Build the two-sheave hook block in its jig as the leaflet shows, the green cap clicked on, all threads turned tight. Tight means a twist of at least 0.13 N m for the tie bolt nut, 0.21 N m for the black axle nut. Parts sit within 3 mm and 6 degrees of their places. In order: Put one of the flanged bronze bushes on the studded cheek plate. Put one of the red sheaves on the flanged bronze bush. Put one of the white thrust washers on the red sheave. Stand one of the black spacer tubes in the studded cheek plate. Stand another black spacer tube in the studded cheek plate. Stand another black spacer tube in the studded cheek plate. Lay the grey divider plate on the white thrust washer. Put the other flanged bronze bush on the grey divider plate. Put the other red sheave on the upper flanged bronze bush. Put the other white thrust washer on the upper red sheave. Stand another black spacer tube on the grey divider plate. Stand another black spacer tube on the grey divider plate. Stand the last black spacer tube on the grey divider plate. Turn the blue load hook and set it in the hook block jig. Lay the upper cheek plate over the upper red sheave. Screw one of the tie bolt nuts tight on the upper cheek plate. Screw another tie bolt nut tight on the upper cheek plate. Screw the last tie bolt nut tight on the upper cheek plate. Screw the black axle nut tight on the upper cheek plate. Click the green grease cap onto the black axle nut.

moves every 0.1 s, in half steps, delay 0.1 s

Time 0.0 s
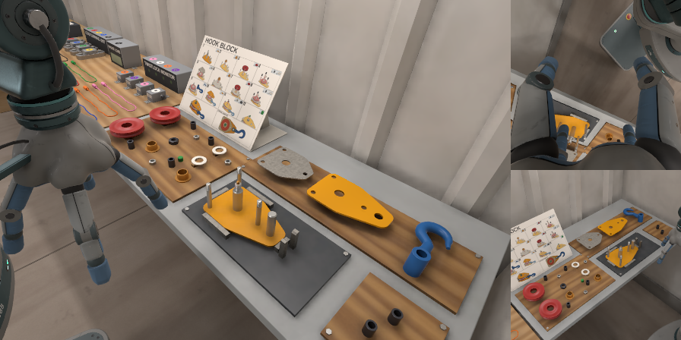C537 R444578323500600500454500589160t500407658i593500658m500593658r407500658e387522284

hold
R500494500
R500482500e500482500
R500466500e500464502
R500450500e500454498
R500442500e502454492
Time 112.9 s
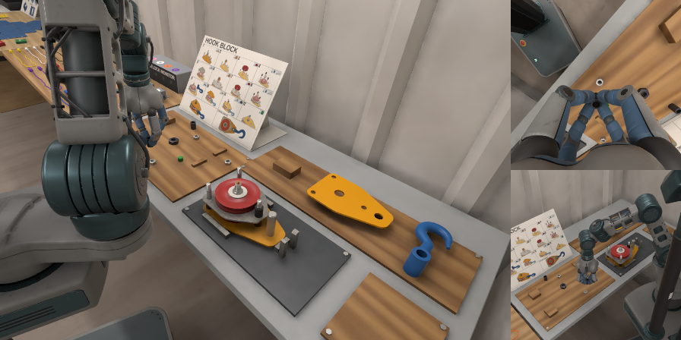C537 R432608427500600501572499569014t500484657i516500657m500517657r483500657e440509366

R589474413
R591476413
R591480413
R589482413
R589486413
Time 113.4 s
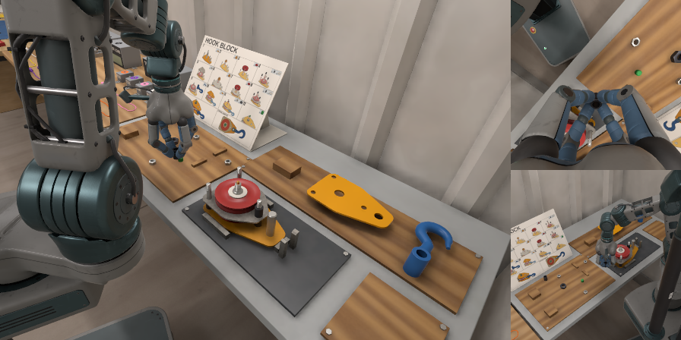C537 R456602404500600501572500569014t500484657i516500657m500517657r483500657e446504342

R589490415
R577498425
R557508443
R534510466
R516506488
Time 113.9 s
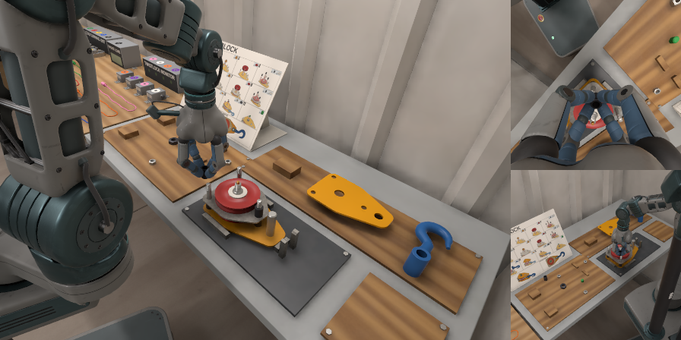C537 R475601385500600501572500569014t500484657i516500657m500517657r483500657e447502328

R504502498
hold
hold
R498504500
R496508500
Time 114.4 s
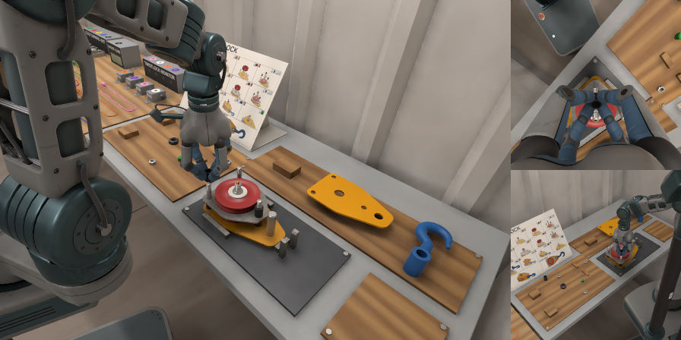C537 R476602384500600500572500569014t500484657i516500657m500517657r483500657e447502328

R496514498
R498520500
R500528500
R500534500
R500534500
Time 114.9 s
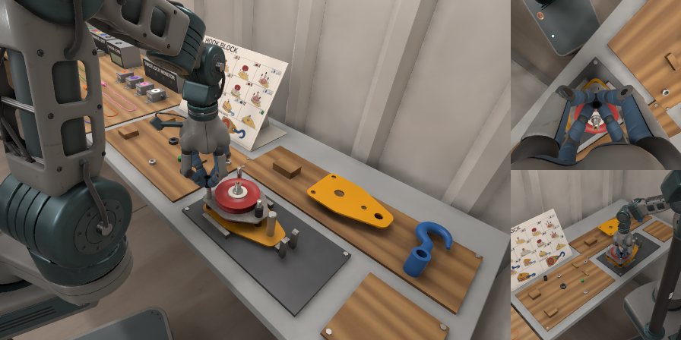C537 R476607384500600500572500569014t500484657i516500657m500517657r483500657e448503329

R498526500
R498516500
R498510500e502508500
hold
R498502502
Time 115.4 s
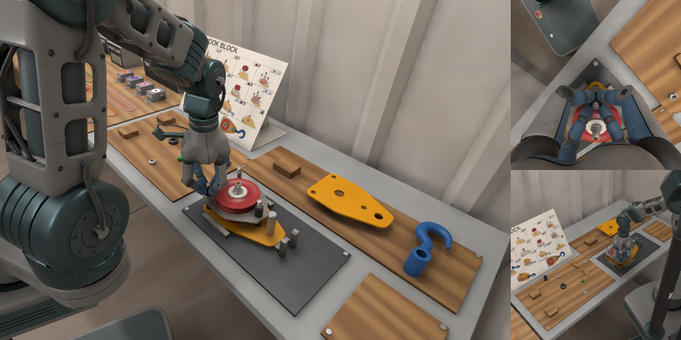C537 R476613384500600500572500569014t500484657i516500657m500517657r483500657e450504332

R498500502
hold
Rt500505498i492500496m500490495r510500495
R498498502t500502500i497500499m500497499r503500499
R498496502t500499500i501500500m500501500r499500500
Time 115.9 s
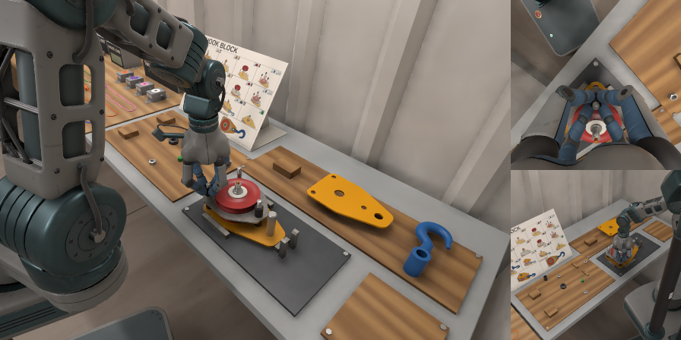C537 R476613384500600500573500569014t500484657i516500657m500517657r483500657e450505332

R498494502t500497500i503500500m500503500r497500500
R500488502t500496499i505500499m500504499r496500499
R500468502i504500500
R500448506t500497500m500502500
R492442532500504500500r499500500
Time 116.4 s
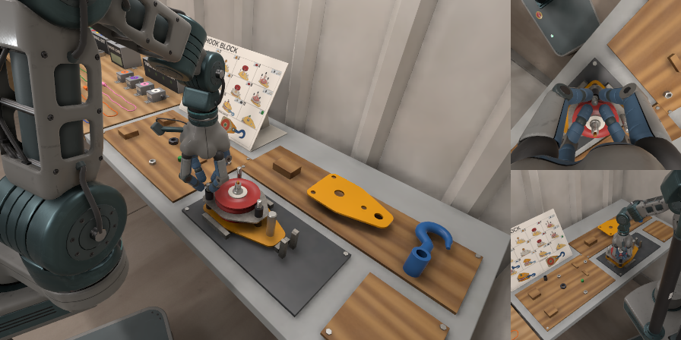C537 R475608385500600500572500569023t500480657i521500657m500522657r478500657e449504331

R485446564500506500500i501500501
R477458596498512500500t500499500
R472472614498516500500i501500500
R470486624500518500500i501500500
R468496626502520500500
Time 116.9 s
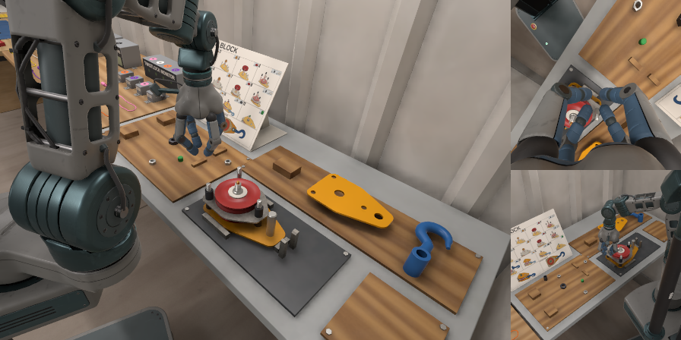C537 R470596406500600500579500562025t500478657i522500657m500522657r478500657e450504340

R468502624502520500500
R468506624500520500500
R470510626500518500500
R468514624502518500500e497544606
R468516622502518500500e493546606
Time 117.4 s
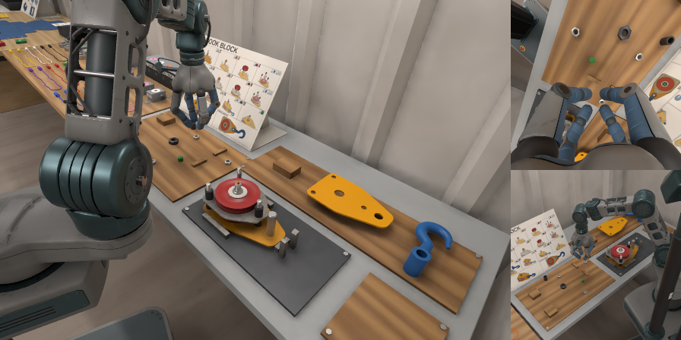C537 R462598440500600499588501547025t500478657i522500657m500522657r478500657e451511369

R470520622502518498500e485546608
R470526624502520498500e481550610
R470530622502520500500e481556610
R472536618502518500500e479566608
R472544612502514498500
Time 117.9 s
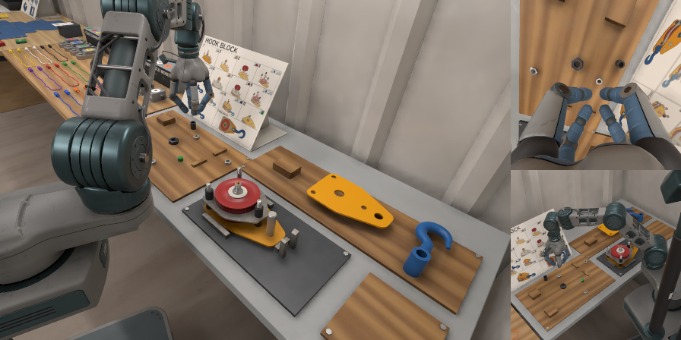C537 R454604472499600499595501530025t500478657i522500657m500522657r478500657e447524399

R479548588502510498500
R487544556
R498528526504502500500
hold
R502500500
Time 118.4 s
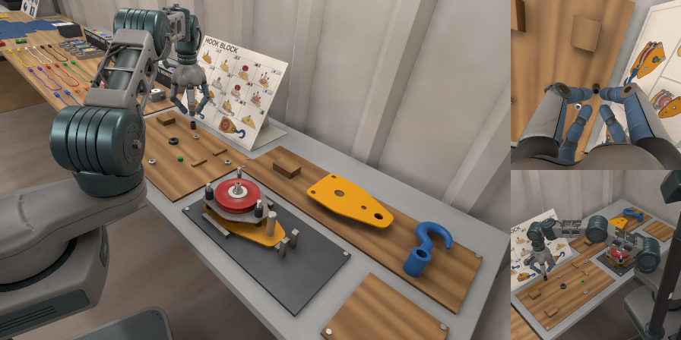C537 R449614488500600499597500524025t500478657i522500657m500522657r478500657e442538417

hold
R500502500t500498500i502500500m500502500r498500500
R500510500
R500520498
R502532498
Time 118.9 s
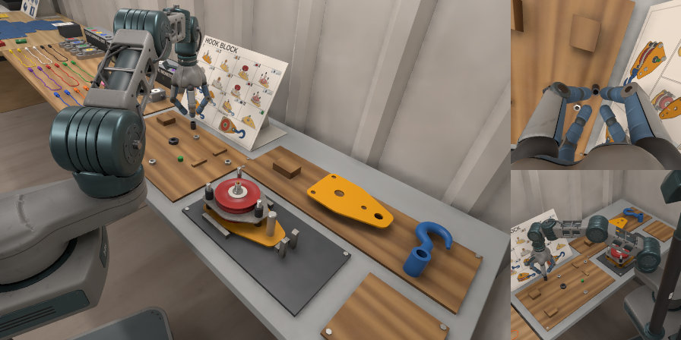C537 R450615488500600500597500524029t500476657i524500658m500524657r476500657e442538417

R500542498
R500542500
R500534500
R500524500
R500516500
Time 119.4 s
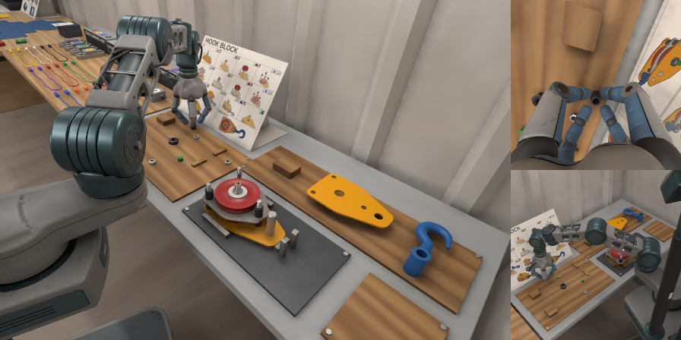C537 R450625488500600500597500524029t500476657i524500658m500524657r476500657e443542418

hold
hold
hold
Rt500504500i495500500m500496500r504500500
hold
Rt500504500i495500500m500496500
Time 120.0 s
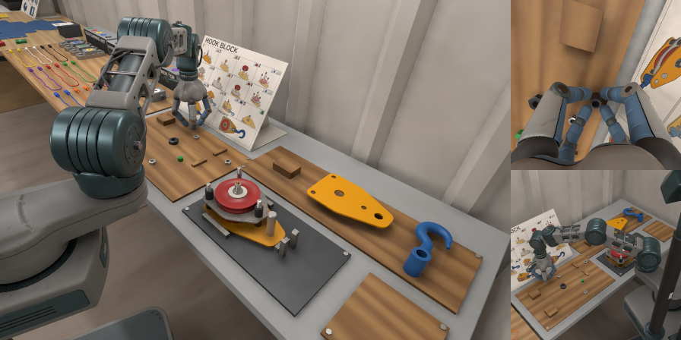C537 R450626488500600500597500524026t500478657i522500658m500523657r477500657e443542419

Rt500504500i495500500m500495500r504500500
Rt500504500i495500500r504500500
Rt500504500i495500500m500495500r504500500
Rt500499500i499500500m500499500r499500500
Rt500502499i495500497m500495498r504500498
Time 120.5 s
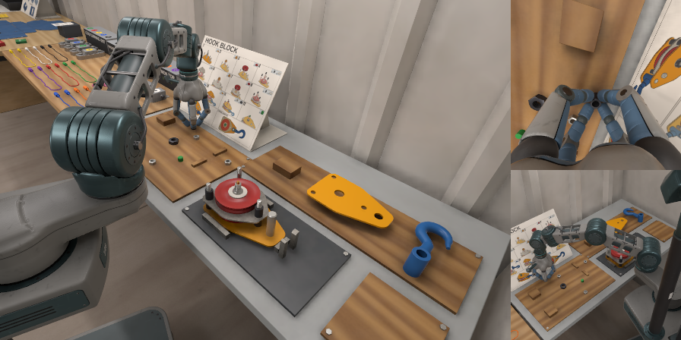C537 R450626488500600500597500524016t500482658i517500658m500518658r481500658e443542419

Rt500506497i490500494m500491495r509500495
Rt500507497m500490495r511500495
R502488494t500505497i493500496m500493496r508500496
R506468486
R518452464500496498500i492500497
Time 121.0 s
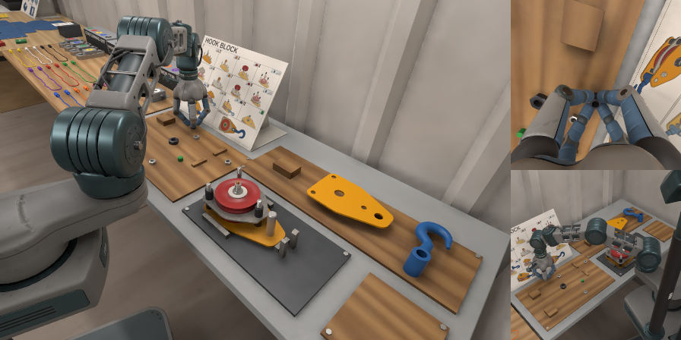C537 R450625487500600500597500524014t500483657i516500657m500517657r482500657e443542418

R535444434500490498500m500492496
R547446411500484500500i492500496e535444414
R553452397500480502500t500506498i491500495m500491496r509500496
R553460393498480502500t500506497i489500494m500490495r510500495
R553464391498480500500r511500495
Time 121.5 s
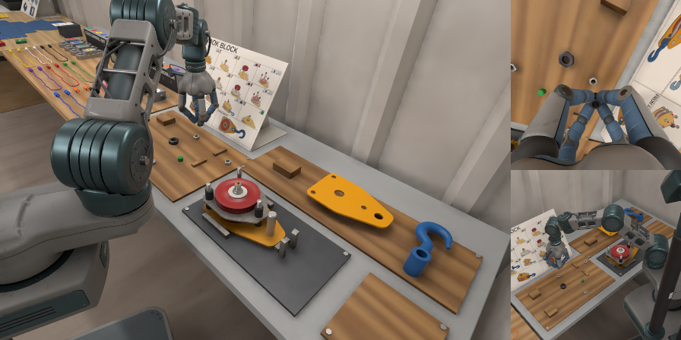C537 R461612467501600501593499536014t500483657i516500657m500516657r482500657e449529400

R555468391498478500500
R555470391498478502500t500506497
R556474389498478502500
R556476389498478500500
R558478389498480500500
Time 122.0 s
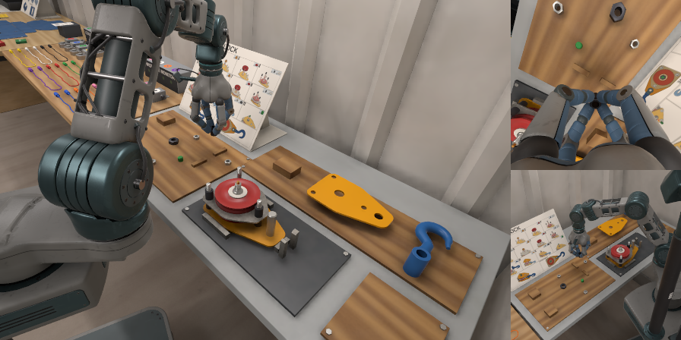C537 R475604438500600501585499553014t500483656i515500657m500516657r483500657e456516375

R558480389498480500500
R558486389498480500500
R556490389498482500500
R547498405498486502500
R537508428498492502500e507500454
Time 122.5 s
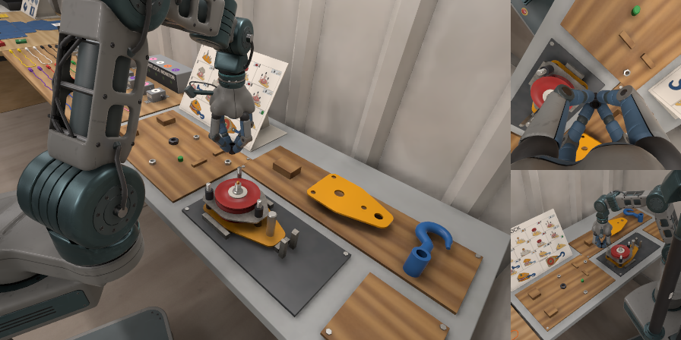C537 R490600409500600501574499567014t500483656i515500657m500516657r483500657e458509351

R523512458
R508506482
hold
hold
hold
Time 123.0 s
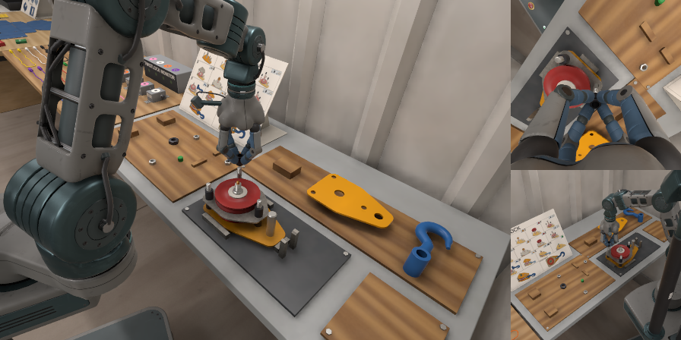C537 R494602401500600500572500569014t500483656i515500657m500516657r483500657e459509345

R500504500
R498508502
R498514502
R500520500
R500530500i490499495m499489495r511499495
R500536500
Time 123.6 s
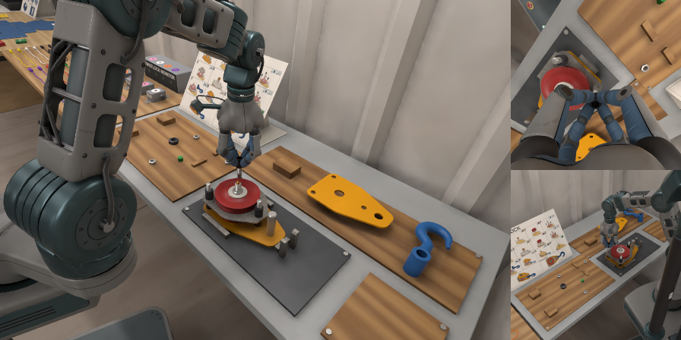C537 R493604402500600500572501569014t500483656i515500657m500516657r483500657e459509346

R500532500
R500524500
R500516498
R500510500
R500506500i490499495m499490494r511499494
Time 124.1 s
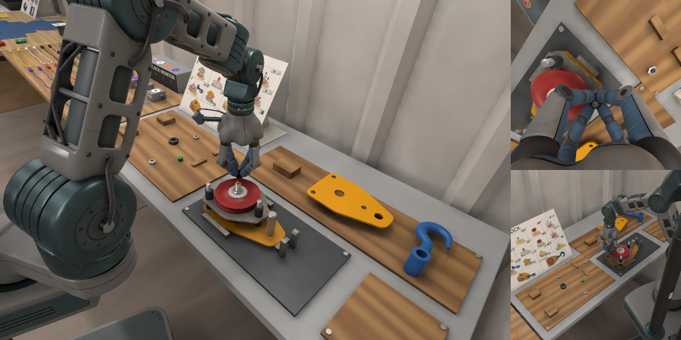C537 R494612401500600500573501569014t500483656i515500657m500516657r483500657e461511348

Ri490499495m499490494r511499494
Ri490499495m499490494r511499494
Rt500506498i490499495m499490495r511499495
Rt500504498i492499496m499492496r508499496
R500498500t500502499i497500499m500497499r503500499
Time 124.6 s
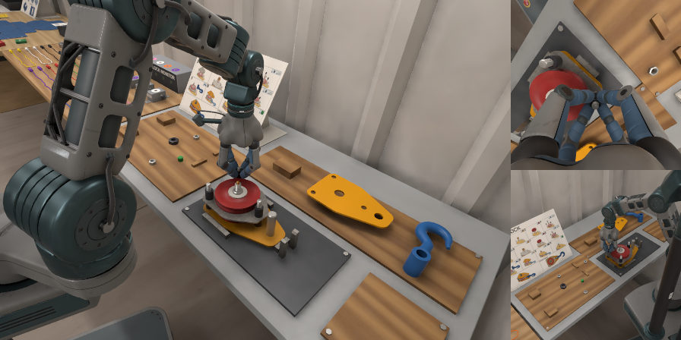C537 R494613401500600500572501569014t500483656i515500657m500516656r483500656e461511349

R500496500t500499500i501500500m500501500r499500500
R500494500t500497500i503500500m500503500r497500500
R500488500t500495500i505500500m500505500r495500500
R504468498t500482500i520500500m500518500r482500500
R514446490502502500500i519500500m500518500
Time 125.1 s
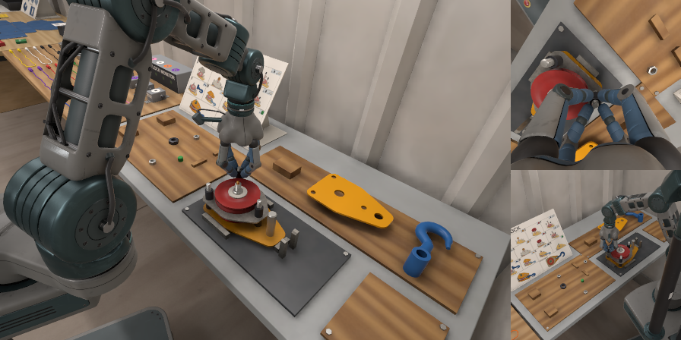C537 R494611401500600500572500569020t500480657i518500657m500519657r480500657e461511348

R540436475506508500500m500514501
R567438457510516498500t500495501i506500500
R591452441514522498500
R601468435518526498500
R607482431518528496500r499500501
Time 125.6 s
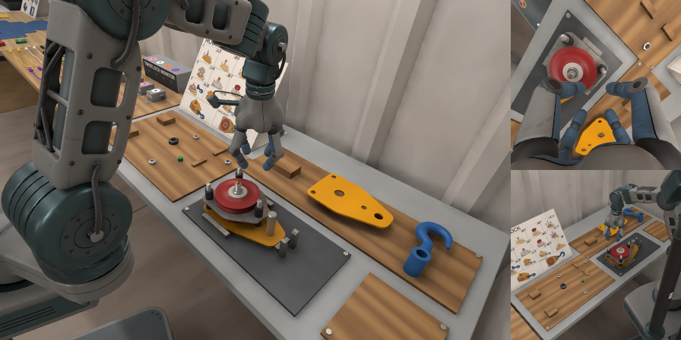C537 R506597393501600507579495561055t500463658i537500657m500537658r463500657e461508338

R609492431518528494500
R607500431518528494500e537518456
R607504429518528494500
R607508429518528492500
R607512433518530490500
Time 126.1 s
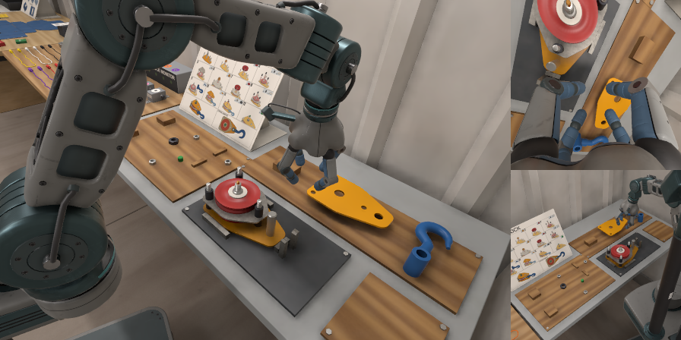C537 R535595376508597522591484537055t500462658i537500657m500537658r462500658e470511327

R607516433516530488500
R607518431516528488500
R605522433516528488500
R605526433514528488500
R603532435512526488500
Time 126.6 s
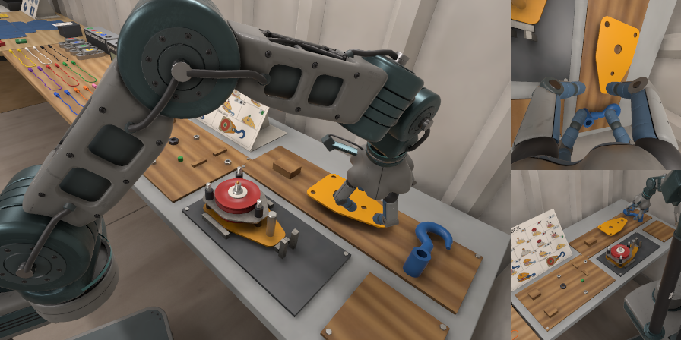C537 R564599358524592532596472509055t500462658i537500657m500537658r462500658e483519318

R599536439510522488500e550558473
R581536451508516490500
R554532467504508494500
R528520486
hold
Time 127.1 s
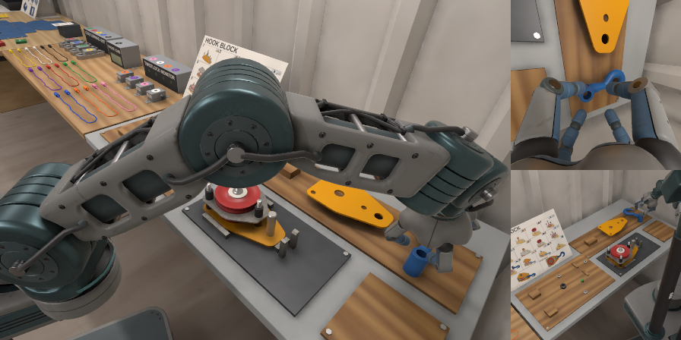C537 R587607343536587534593465490055t500462658i537500657m500537658r462500658e495533312

hold
hold
hold
hold
R500512500
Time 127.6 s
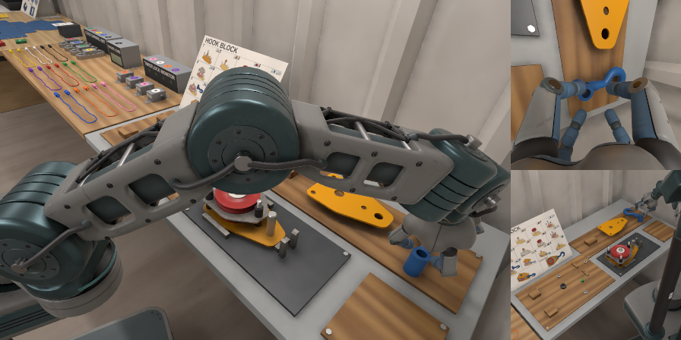C537 R588608343536587534593465491055t500462658i537500657m500537658r462500658e496534312

R498526500
R498540500
R500546500
R500546500
R500542500
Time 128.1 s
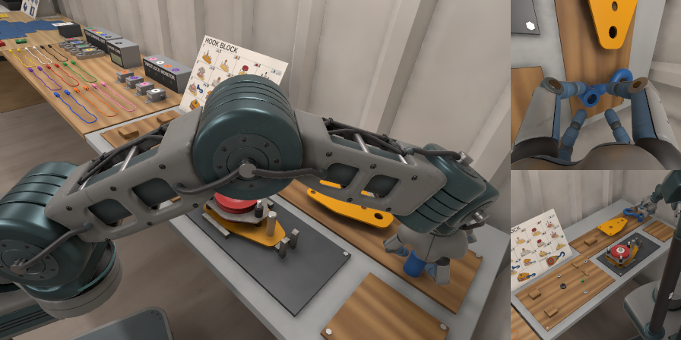C537 R588616343536587534593465491055t500462658i537500657m500537658r462500658e498536312

R500530500
R500518500
hold
R498502500
hold
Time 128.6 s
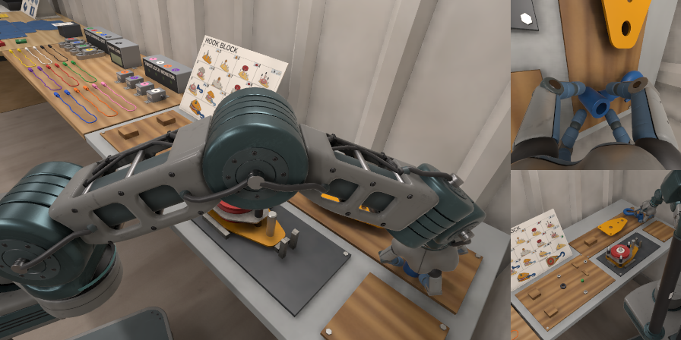C537 R588623343536587534593465491055t500462658i537500657m500537658r462500658e499539313

hold
Rt500506500i495500500m500495500r506500500
hold
Rt500506500m500494500r506500500
Rt500506500i495500500m500494500r506500500
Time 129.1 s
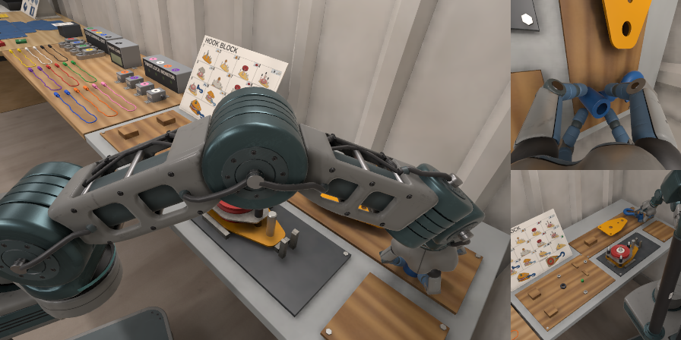C537 R588623343536587534593465491046t500468658i533500657m500533658r467500658e499539312

Rt500506500i495500500m500495500r506500500
Rt500506500i495500500m500494500r506500500
Rt500501500i495500500m500494500r501500500
Rt500500499i495500500m500499499
Rt500503499i499500500m500497499r503500499
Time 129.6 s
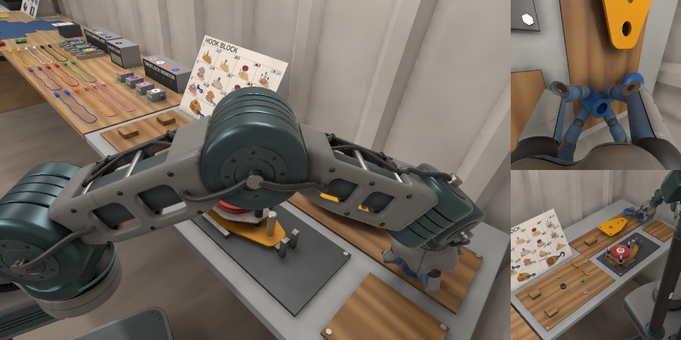C537 R587623343536587534593465490036t500472658i527500658m500527658r471500658e499539312

Rt500514494i486500493m500483492r519500492
Rt500523489i472500484m500469483r533500483
Rt500528485i463500476m500460475r541500475
hold
R502496500
R500494500
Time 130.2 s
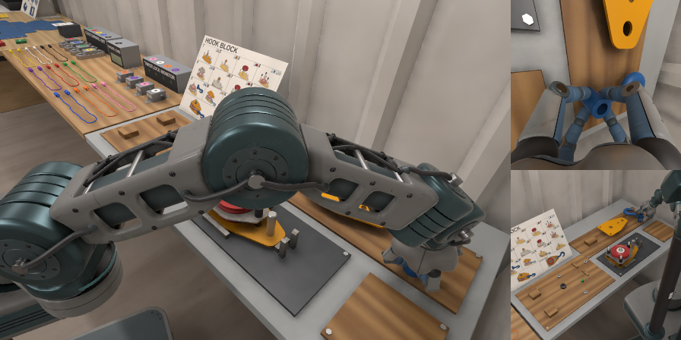C537 R587623343536587534593465491031t500475657i525500657m500525657r474500657e499539313

R500488500
R500480500
R500460500
R500440500502502496500
R496424500
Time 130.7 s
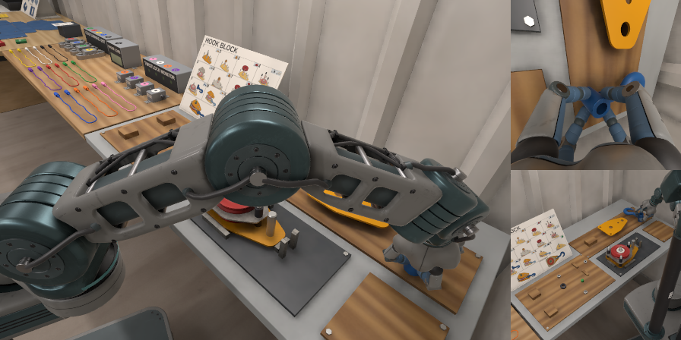C537 R588621343535588533594466491031t500475657i525500657m500525658r474500657e499538313

R490424502504504496500
R468440508504514498500
R446452515504526496500e432432503
R420450525504542494500
R402456527504558494500
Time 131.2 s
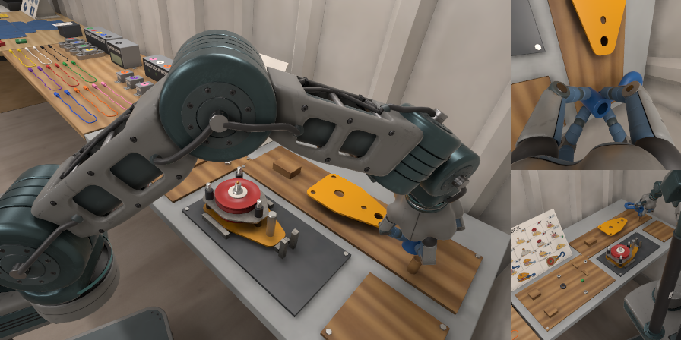C537 R580606346540587528591465478031t500476656i525500657m500526658r474500657e490526315

R396466531504566492500
R394474533502568492500
R394476531502568492500
R394480533502570492500
R394484533500570492500
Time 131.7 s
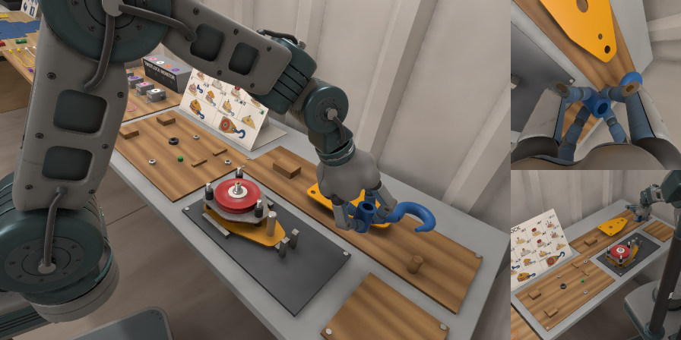C537 R553599353552586500561463430031t500476656i525500657m500526658r474500657e465508324

R394486535498570492500
R396490535498570492500
R398494535496568492500i463500476m500460474r538500476
R404500531494562492500
R412504527494550494500
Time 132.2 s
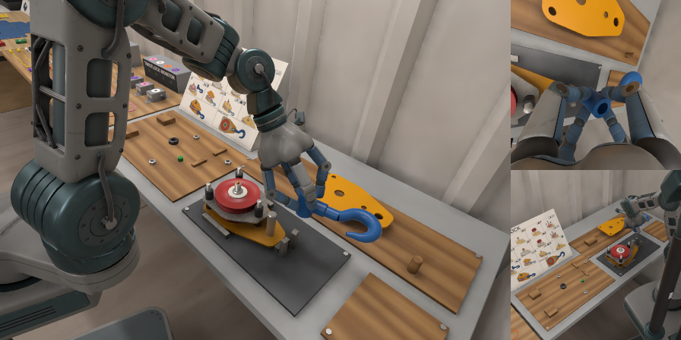C537 R525597361545584469509462408031t500476656i525500657m500526658r474500657e456505339

R432512521496532494500
R454516513496518496500
R476512506
hold
hold
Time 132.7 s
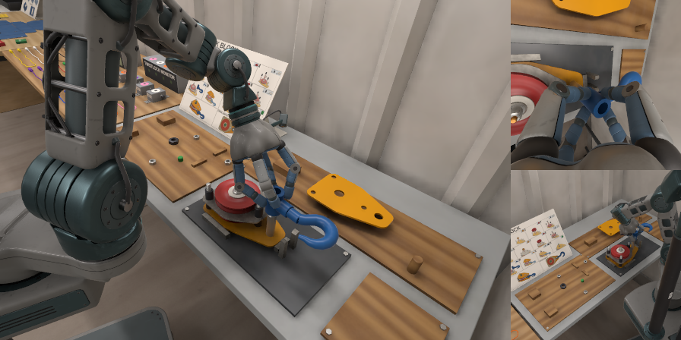C537 R512601364538583460490461409031t500476656i525500657m500526658r474500657e454506348

R498494500494500494500
hold
R498496502494500494500
R498496500
R498496500
